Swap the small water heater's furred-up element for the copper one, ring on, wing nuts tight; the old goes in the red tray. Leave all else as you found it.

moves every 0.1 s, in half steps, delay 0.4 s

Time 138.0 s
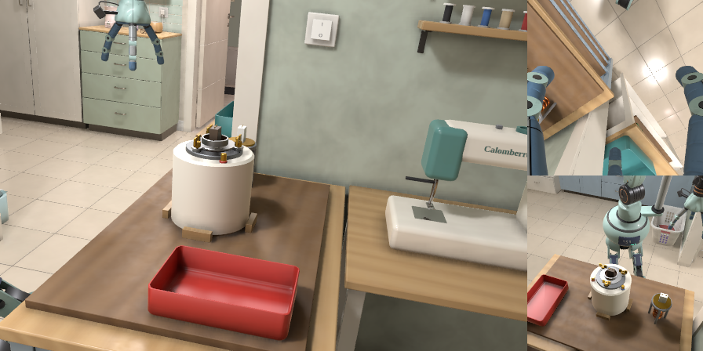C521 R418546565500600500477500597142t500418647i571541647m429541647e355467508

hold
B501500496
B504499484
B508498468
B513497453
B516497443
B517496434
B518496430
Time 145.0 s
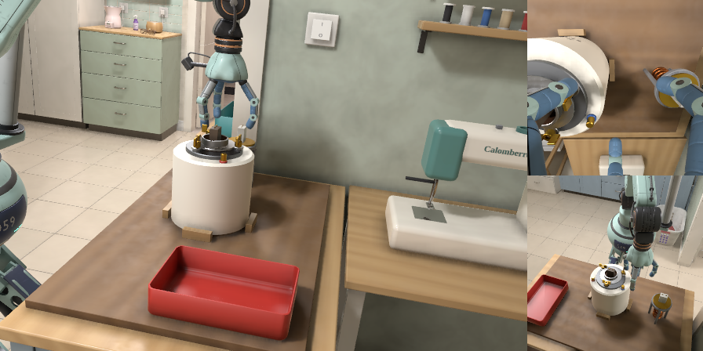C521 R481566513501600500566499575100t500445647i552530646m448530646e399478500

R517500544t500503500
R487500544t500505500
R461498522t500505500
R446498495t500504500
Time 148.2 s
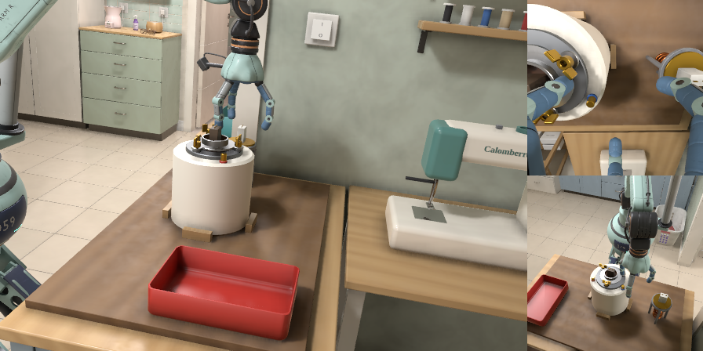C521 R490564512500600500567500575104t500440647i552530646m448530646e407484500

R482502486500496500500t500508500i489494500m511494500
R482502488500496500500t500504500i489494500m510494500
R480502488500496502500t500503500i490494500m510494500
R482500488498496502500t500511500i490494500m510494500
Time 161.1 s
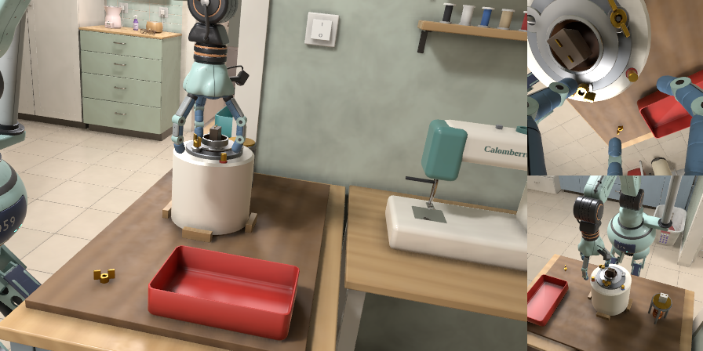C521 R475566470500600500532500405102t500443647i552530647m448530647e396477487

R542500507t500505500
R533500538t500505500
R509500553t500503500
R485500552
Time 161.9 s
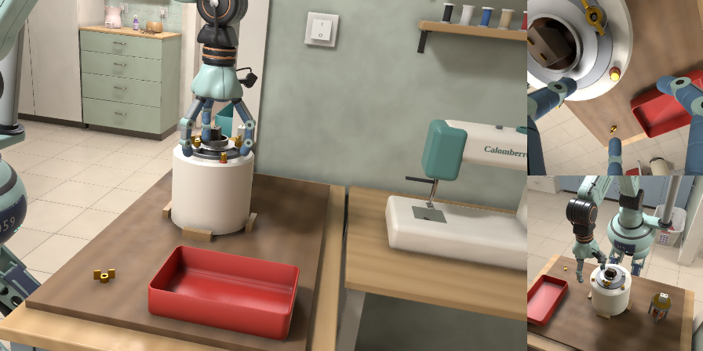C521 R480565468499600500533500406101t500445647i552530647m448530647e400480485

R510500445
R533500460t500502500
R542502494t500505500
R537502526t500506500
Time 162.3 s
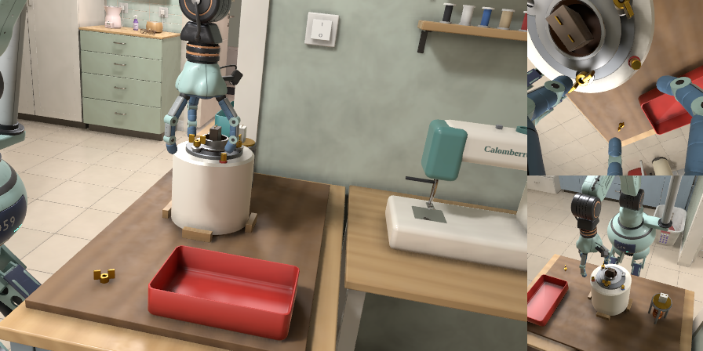C521 R473565466500600500532500405106t500437646i552530647m448530647e394476487

R518500549t500505501
R494500556
R471498539
R456498513t500495500
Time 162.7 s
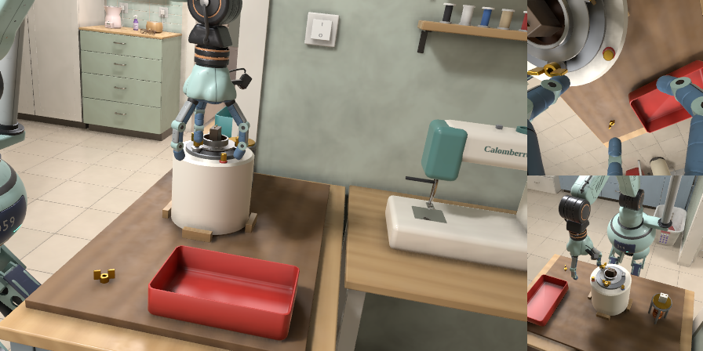C521 R479565461499600501533501406106t500438646i552530647m448530647e399479483

R459498479t500495499
R473500455t500495499
R499500447t500498499
R522500454t500501500
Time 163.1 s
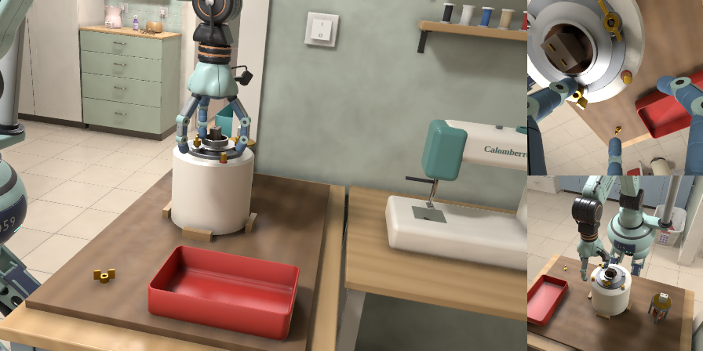C521 R477565470500600500533500405101t500444647i552530647m448530647e398478487

R534502476t500504501
R536500501
R526500522
R515500528t500501500
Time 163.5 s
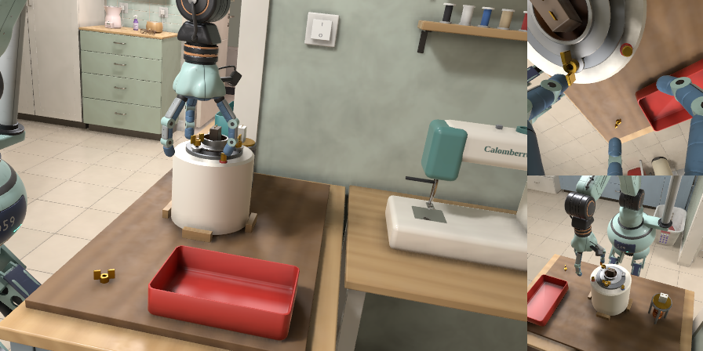C521 R474565462500600501532501405108t500435646i552530647m448530647e395476485

R507500518
hold
hold
hold
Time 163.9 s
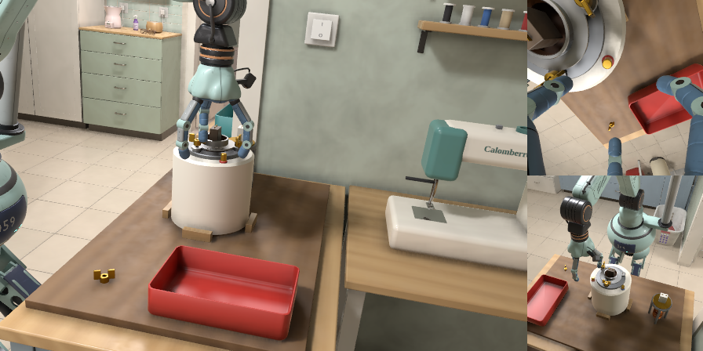C521 R480565463499600500533501405105t500439647i552530647m448530647e400480484

R498482498
R496466497
R492472509
R488484520t500506500i495497500m505497500
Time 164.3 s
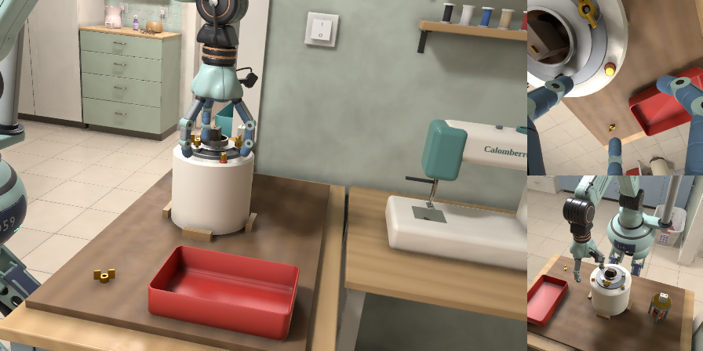C521 R481565464499600500533500405104t500440647i552530647m448530647e400480484

R487494524t500512500i490494500m510494500
R487498522500498500500i490494500m510494500
R488500520t500508500i490494500m510494500
R488502520t500504500i490494500m510494500
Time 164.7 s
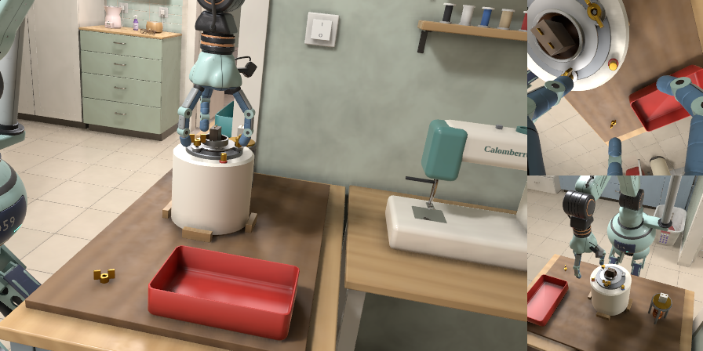C521 R480560465500600500533500405104t500440647i552530647m448530647e399479485

R488502520t500503500i490494500m510494500
R488502520t500511500i489494500m511494500
R490500520t500512500i489494500m511494500
R490500520500498500500t500512500i489494500m511494500
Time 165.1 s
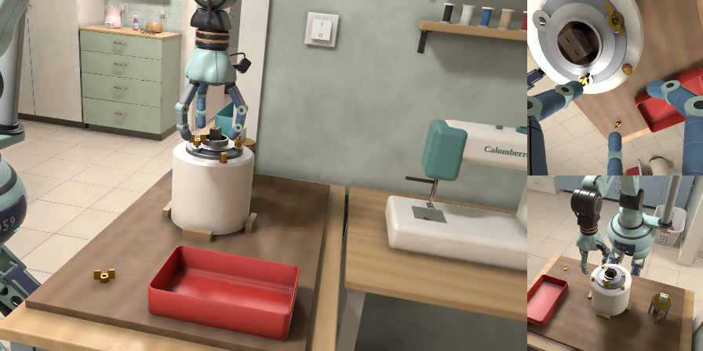C521 R477559470500600500533500406079t500452647i541524647m459524647e395476487

R490500520t500512500i490494500m510494500
R488502520t500512500i495497500m505497500
R488502518t500505500
R490500518t500508497i488493495m512493495
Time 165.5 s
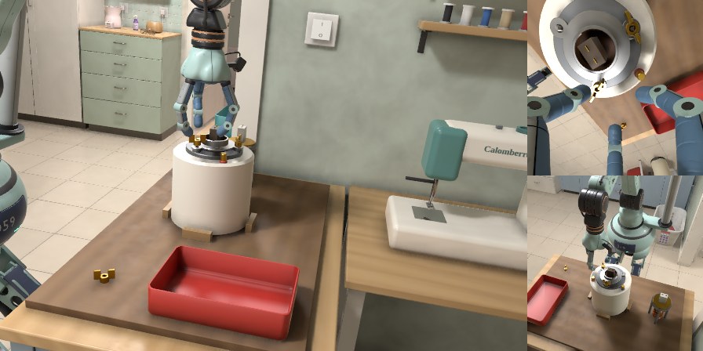C521 R475560475500600500534500406053t500462647i529517647m471517647e393475489

R494500511t500503500i498499500m502499500
Rt500509497i490494496m510494496
Rt500500501i504502502m496502502
hold
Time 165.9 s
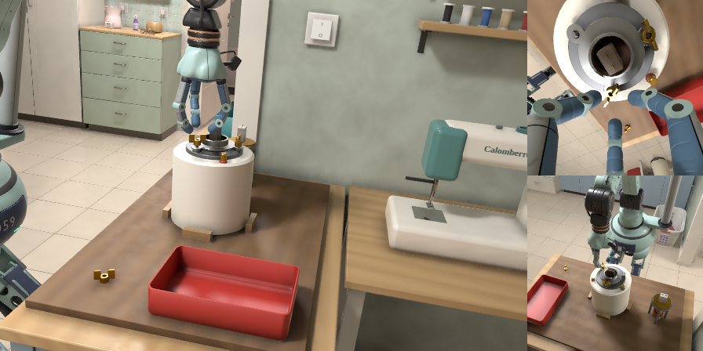C521 R472560479500600500534500406036t500473647i522513647m478513647e390473490

R500504500
R500518500500502500500i503502501m497502501
R500534500500504500500
R500536500
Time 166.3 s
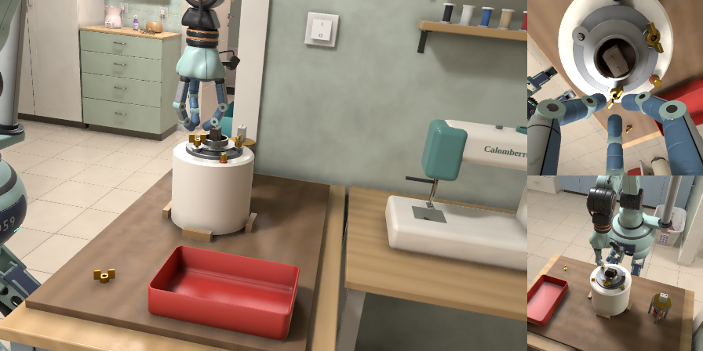C521 R472560480500600500534500406022t500479645i516509645m484509645e390473490

R500530500500502500500
R498516500
hold
hold
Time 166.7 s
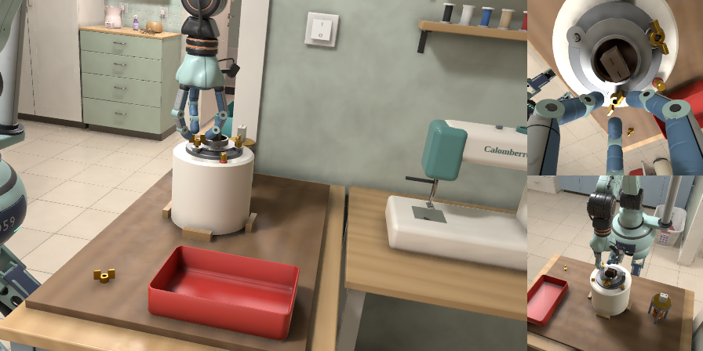C521 R472565480500600500532500405030t500477646i520511647m480512646e391473490

Rt500505500i495497500m505497500
Rt500511500i490494500m510494500
Rt500511500i489494500m510494500
Rt500501500i497499499m503499499
R500500502t500500498i496497496m504498496
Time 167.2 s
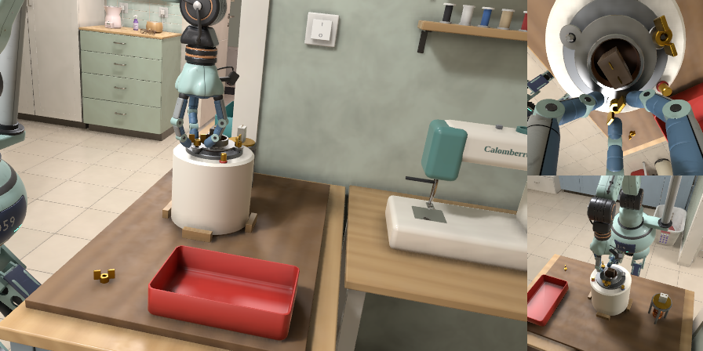C521 R471568480500600500532500405030t500477646i520512647m480512646e392474490

Rt500502497i495496495m505496495
Rm505496496
Rt500505499i493495497m506495498
Rm505497499
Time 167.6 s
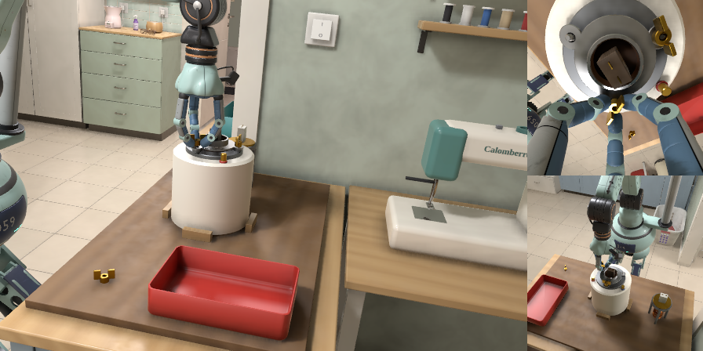C521 R471568480500600500532500405014t500485647i513508648m487508647e392474490

Ri494496498
Rm505496497
Ri494495497
R500500500500498500500
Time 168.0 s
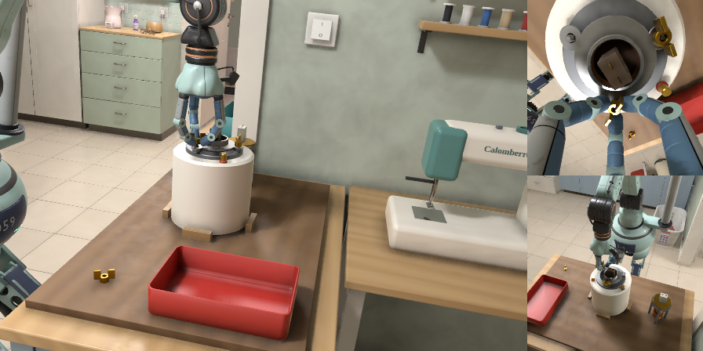C521 R471568480500600500532500405012t500485645i512508645m489507644e392474490

R500496500500490500500i494494496
R500492502500480500500
R500488502500478500500
R500482498500478500500
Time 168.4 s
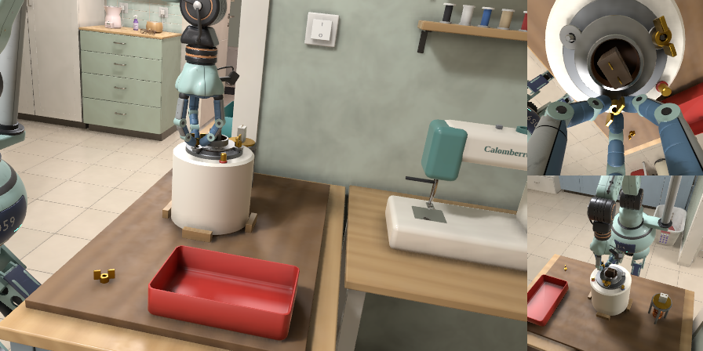C521 R471568480500600500532500405011t500486646i511509646m490508645e392474490

R502466492500480500500
R504456482500480500500
R507466455500454500500t500505497i495496497m504498498
R511484427500426500500
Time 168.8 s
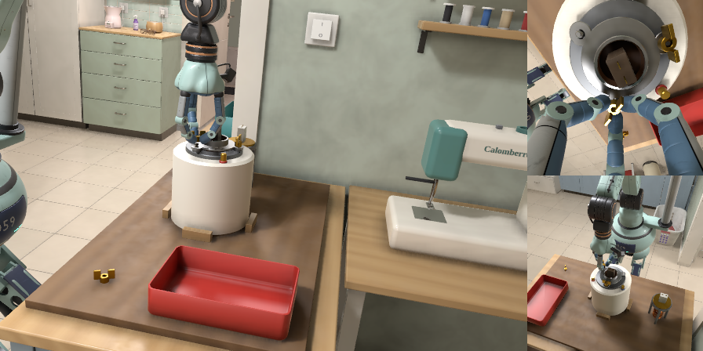C521 R471566480500600500543500410011t500485646i511507645m490507645e391474490

R511498408500408502500
R508508404500400502500
R495526405500396500500
R481546414500400500500
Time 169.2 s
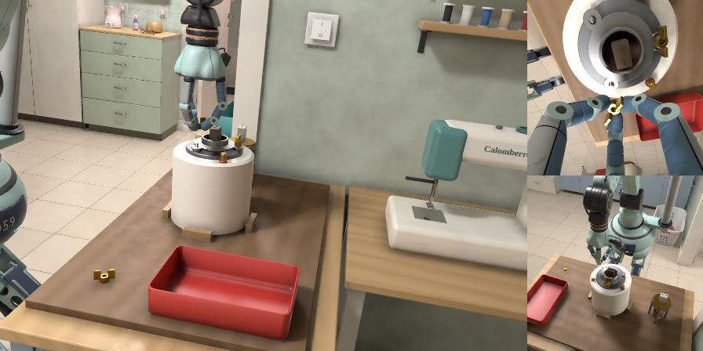C521 R472559475500600500563500422011t500485646i511507645m490507645e390473489

R463566433500412500500
R450580455498428500500
R441586469498442500500
R437588477500448500500
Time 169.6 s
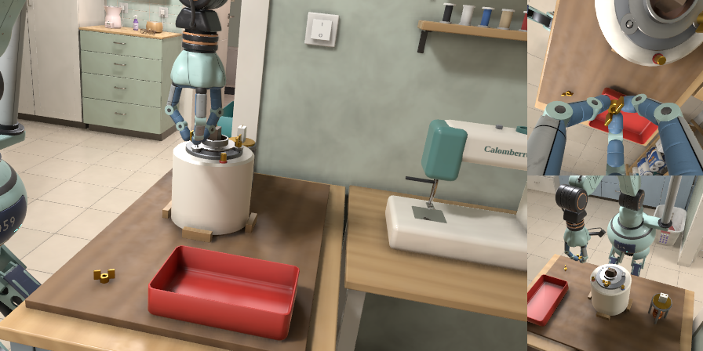C521 R473560455500600501599500483011t500485645i511507645m490507645e394476483

R439588479500452500500
R441588479498454500500
R446586483498458500500
R456582485500466502500
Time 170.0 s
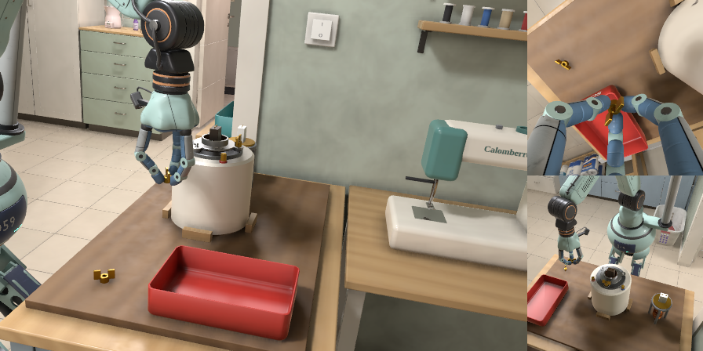C521 R463577444500600501592500539011t500485645i511507645m490507645e394477479

R473578490500480502500
R488570498500492500500
R498550502
R498532500
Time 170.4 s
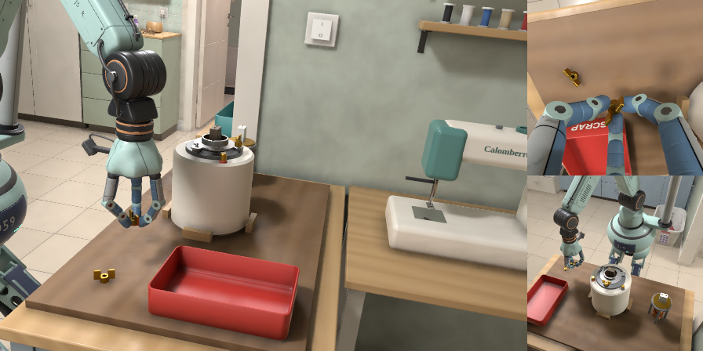C521 R450597439500600500573499568011t500485645i511507645m490507645e395478475

R500516500
hold
hold
Rt500502499i497498498m502499499
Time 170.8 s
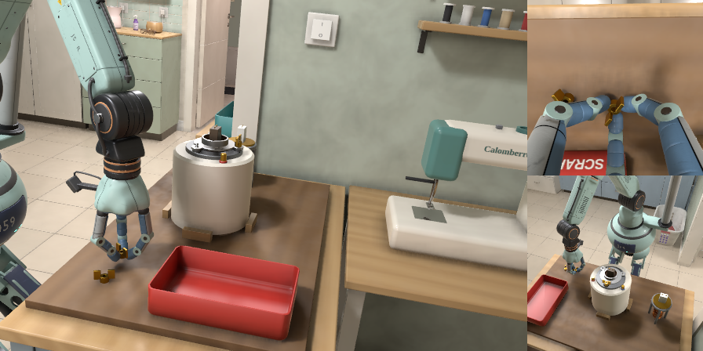C521 R446612438500600501567500575011t500485645i511507645m490507645e400484470

Rt500501500i499500500m501500500
Rt500498500i502501500m498501500
Rt500496500i504502500m496502500
Rt500495500i504502500m496502500
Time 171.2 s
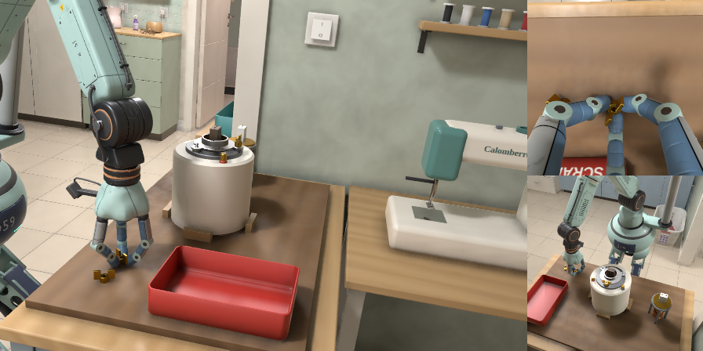C521 R446614438500600500567500575011t500485645i511507645m490507645e401485470

hold
Rt500497500
Rt500498500
R500488500
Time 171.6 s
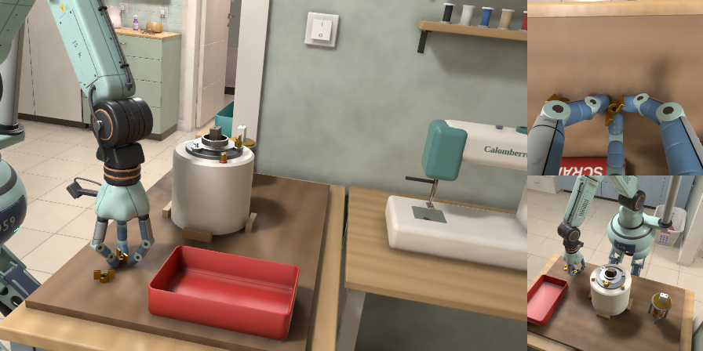C521 R446614438500600500567500575016t500483645i513509645m487508645e401485470

R500466500t500501500
R504438503t500488501i513507501m488507501
R508416510t500476501i524513501m476513501
R514402521500498500500t500465501i533518501m467518501
R518400530t500471500i528515500m472516500
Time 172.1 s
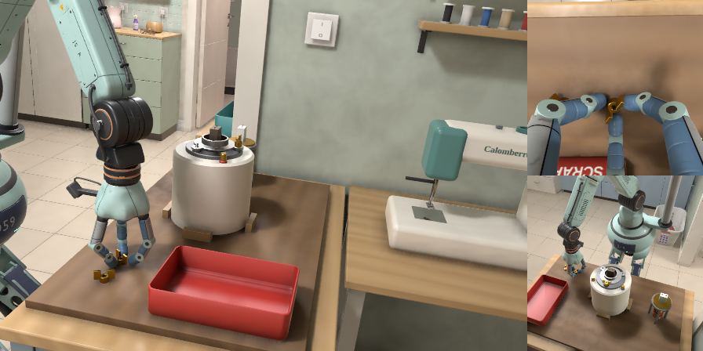C521 R446613438500600500567500574021t500479645i515510645m485509645e401484470

R521402535t500482500m482510500
R523400536
R527404538t500497500m496502500
R534408544
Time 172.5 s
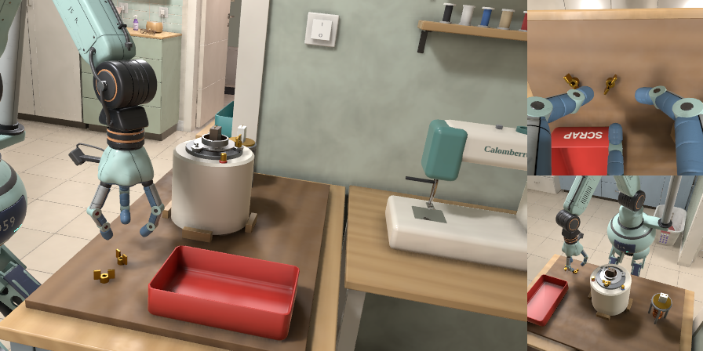C521 R448596441500600500566500575065t500458647i534521647m466520647e393477476

R542422554500498500500
R552434564
R561458572
R570478578
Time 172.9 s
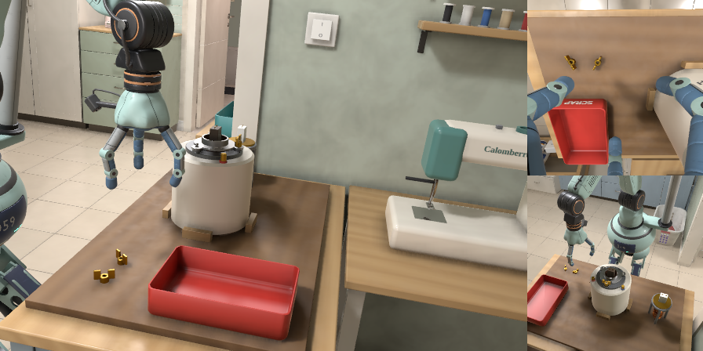C521 R453574449500600500566500575103t500440647i552530647m449530647e385471483

R575492581
R575498581
R571500578
R571502578
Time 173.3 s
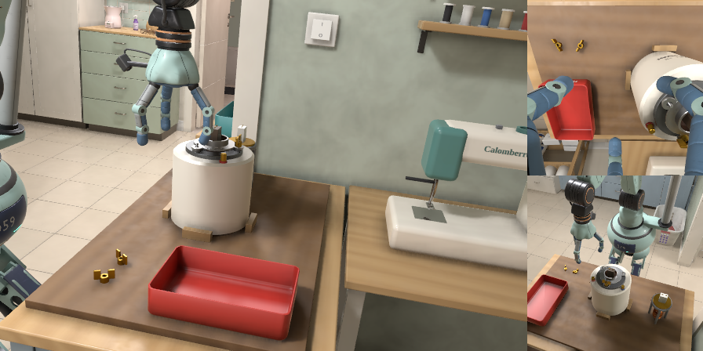C521 R464559462500600500565500576104t500440647i552530646m448530647e385471487

R571502578
R570502576
R556510563
R535522538
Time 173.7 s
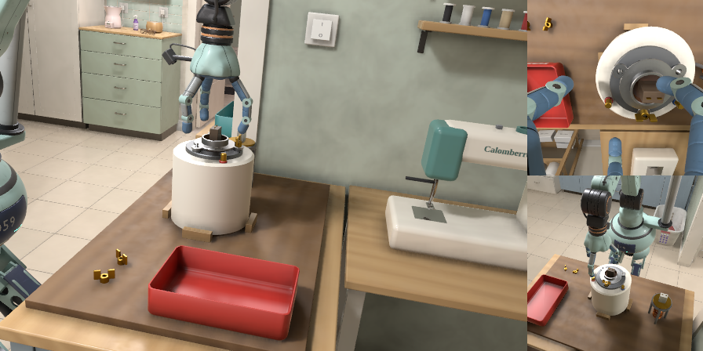C521 R480558479500600500565501576104t500440647i552530646m448530647e397477490

R519530518
R507534508
R502528502
hold
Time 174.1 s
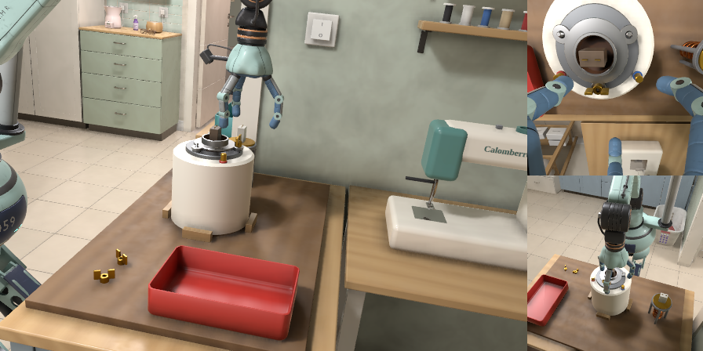C521 R495559495499600500565501576104t500440647i552530646m448530647e410486495

hold
hold
R507500487
R519500479
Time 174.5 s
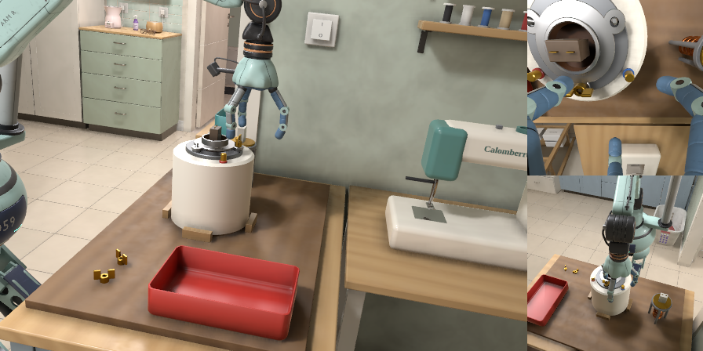C521 R498565497500600500565500576104t500440647i552530646m448530647e413489496

R537500491
R549500510
R541502531
R521502545t500504500
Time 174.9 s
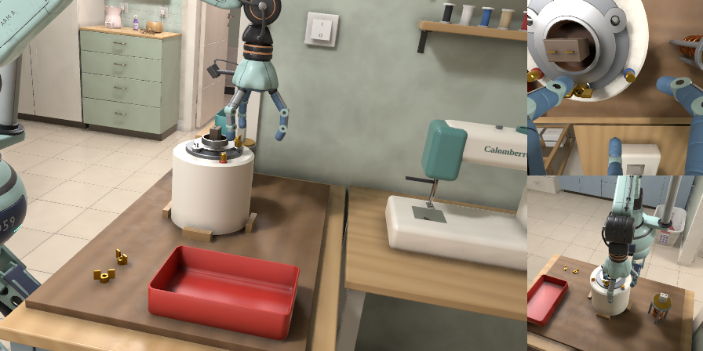C521 R498565496500600500565500576104t500440647i552530646m448530647e413489495

R489500543t500505500
R462498527t500505500
R447498497t500503500
R451498471
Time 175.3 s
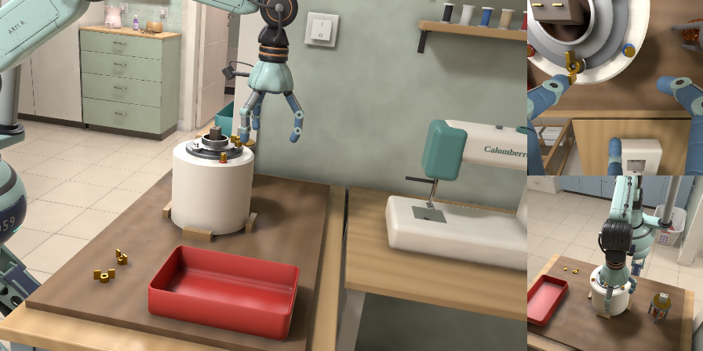C521 R506566497500600500566500576107t500436646i552530646m448530647e420497496

R476500456
R505500454t500494500
R533502470t500493500
R551502492t500492500
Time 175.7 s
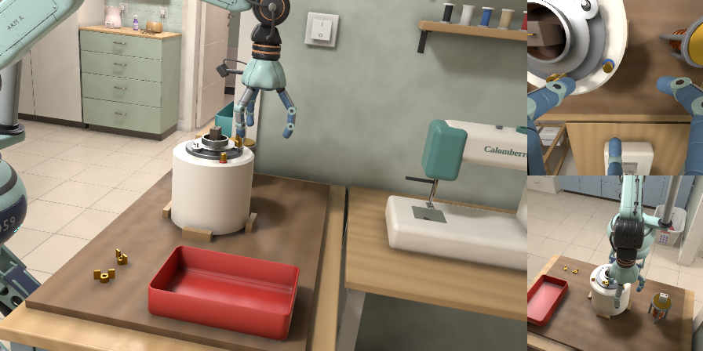C521 R501566503500600500565500576102t500443646i552530646m448530647e415491498

R550502523
R536500542
R503500546t500504501
R472500535t500505501
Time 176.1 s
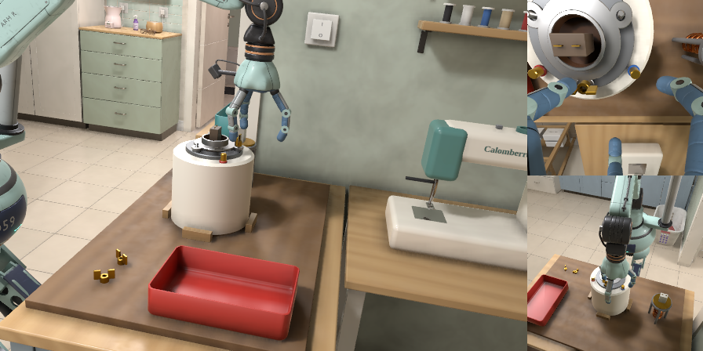C521 R500565495500600500566500576104t500441646i552530646m448530647e415491495

R453498511t500506501
R448498483t500504500
R465498462t500501500
R491500453t500497500
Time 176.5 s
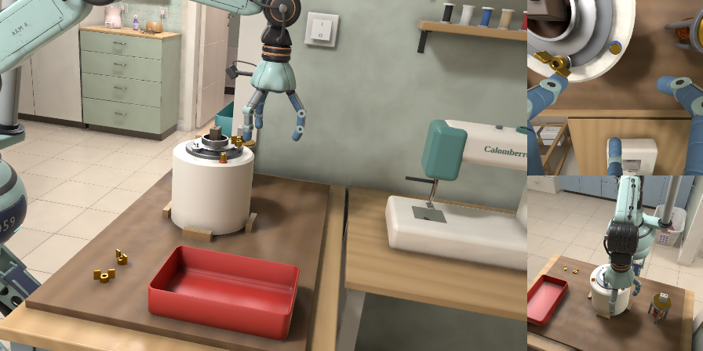C521 R507566501500600500565500576108t500434646i552530646m448530647e420497498

R524500462t500495500
R547500481t500494500
R553502511t500495499
R544502536
